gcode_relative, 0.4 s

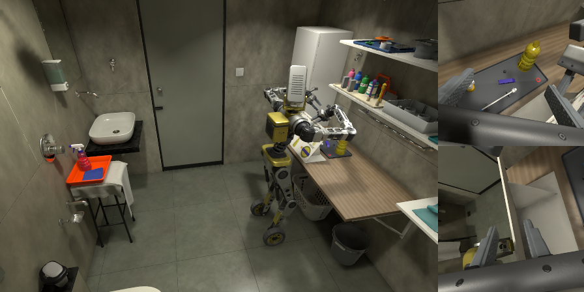R 343 158 1081, -40 57 -71, 87 -1 -50, 40. L 430 264 1152, 58 -54 -61, -68 -73 0, 110. Base. Camera -812 -1464 2003, 17 82 -54, 98 -21 0

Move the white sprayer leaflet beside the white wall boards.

T1 G91 G1 X-4.1 Y5.8 Z-6.9
